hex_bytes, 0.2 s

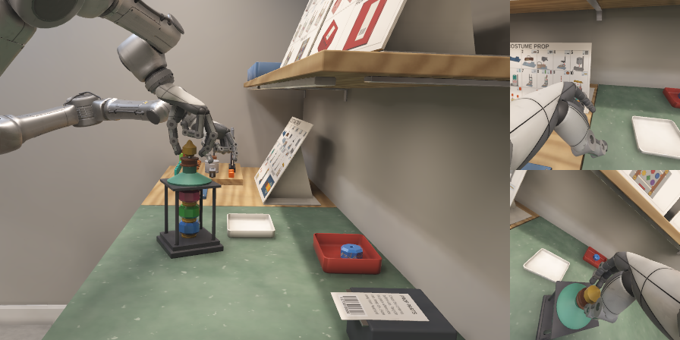R -141 130 958, 0 100 -1, 100 0 -9, 39, tips 14 23 134, 26 78 136, 7 79 136, -11 43 71. L -92 198 1289, 26 84 -47, -87 0 -48, 40, tips 12 -12 134, 16 -89 135, 7 -47 80, -11 -43 71. Base. Camera 360, 1 18 98, 100 -3 0

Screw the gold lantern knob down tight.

8127FB8027F27FE4129F58008008008008008008008008008008008008048008038008008009D9800800800800800800800800800800800800800800800
